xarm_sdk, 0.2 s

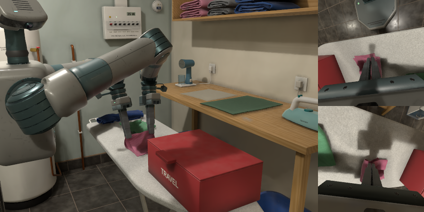R 551 82 935, -11 -28 -95, 3 -96 28, 3. L 441 82 935, 8 -29 -95, 2 96 -29, 5. Base. Camera 37 -1008 1369, 44 86 -25, 89 -46 -2
right.set_servo_cartesian([551.1, 82.1, 935.4, 163.6, 6.9, 0.0])
right.set_gripper_position(18)
left.set_servo_cartesian([441.2, 81.6, 935.2, -163.2, 4.7, -179.6])
left.set_gripper_position(32)
base.move(0.0, 0.0, 0.0)

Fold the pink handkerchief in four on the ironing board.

right.set_servo_cartesian([551.1, 93.3, 919.3, 161.1, 6.4, 0.2])
right.set_gripper_position(7)
left.set_servo_cartesian([440.8, 93.6, 918.8, -160.6, 4.6, -179.9])
left.set_gripper_position(0)
base.move(-0.1, 0.0, 0.0)
